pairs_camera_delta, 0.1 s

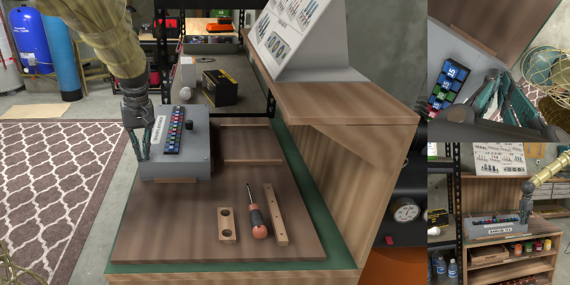R -201 24 872, -2 86 50, -95 14 -27, 8. Camera 558, 1 -86 -50

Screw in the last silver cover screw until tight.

position x=+9 y=+1 z=-1 rotation rx=-0.9 ry=+25.1 rz=+14.3 grip=-8
